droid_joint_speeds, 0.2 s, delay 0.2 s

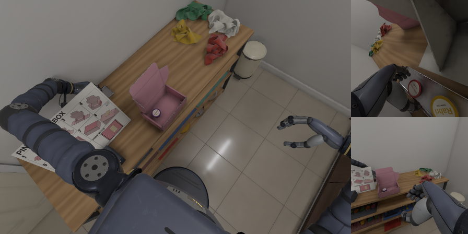R joints 34 41 -3 105 102 -92 7, 458 -201 1199, -35 58 -73, 73 66 17, 40, tips 15 19 124, 21 74 125, 4 75 126, -12 75 122, -27 77 110. L joints 73 92 -122 55 -14 51 61, 301 713 914, 4 17 -98, -77 63 8, 74, tips 15 -2 124, 21 -91 125, 4 -92 126, -12 -92 122, -27 -93 108. Torso joints 808. Base. Camera 164 33 1749, 29 21 -93, 49 -87 -4

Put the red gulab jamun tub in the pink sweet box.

[0.00, 0.00, 0.01, 0.01, 0.00, 0.00, 0.00, 0.58, 0.000, 0.000, 0.000, 0.000, 0.000, 0.000, 0.000, 0.000, 0.000, 0.000, 0.000, 0.000, 0.000, 0.000, 0.000, -0.03, -0.02, -0.02, -0.02, 0.07, 0.00, -0.05, 0.23, 0.000, 0.000, 0.000, 0.000, 0.000, 0.000, 0.000, 0.000, 0.000, 0.000, 0.000, 0.000, 0.000, 0.000, 0.000, 0.000, 0.000, 0.000, 0.00]
